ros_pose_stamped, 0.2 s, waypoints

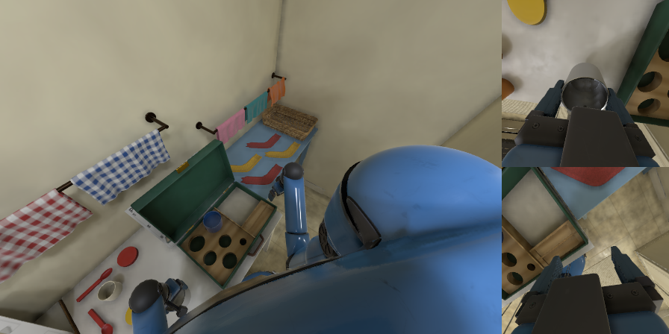R 392 -365 204, 17 0 -99, 0 -100 0, 94. L 251 206 120, 0 0 -100, 42 -91 0, 78. Base. Head -29 51. Camera 96 -37 925, 55 -31 -78, -49 -87 0
right_pose: {position: {x: 0.3917, y: -0.3652, z: 0.2040}, orientation: {x: 0.996, y: 0.000, z: 0.087, w: 0.002}}
right_gripper: {position: 0.0939}
left_pose: {position: {x: 0.2513, y: 0.2057, z: 0.1199}, orientation: {x: 0.976, y: 0.216, z: 0.000, w: 0.000}}
left_gripper: {position: 0.0783}
base: {forward: 0.0000, left: 0.0000, turn_left: 0.000}
head: {pan: -0.513, tilt: 0.888}

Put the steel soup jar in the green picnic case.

right_pose: {position: {x: 0.3922, y: -0.3655, z: 0.2039}, orientation: {x: 0.996, y: -0.001, z: 0.091, w: 0.001}}
left_pose: {position: {x: 0.3075, y: 0.1677, z: 0.1504}, orientation: {x: 0.977, y: 0.215, z: -0.001, w: -0.003}}
left_gripper: {position: 0.0721}
base: {forward: -0.0009, left: 0.0004, turn_left: 0.000}
